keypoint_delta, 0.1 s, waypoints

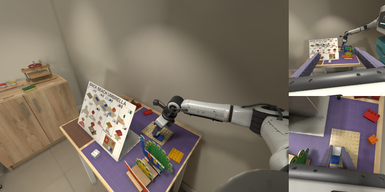R 69 571 521, -28 93 24, 66 0 75, 31. L -402 242 -7, 59 16 79, 80 -4 -59, 128. Base. Head -37 32. Camera 619, 0 53 85, 100 0 0

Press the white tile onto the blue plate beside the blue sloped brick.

R500515499520500523480500477 L500501500 B500500500 E503500
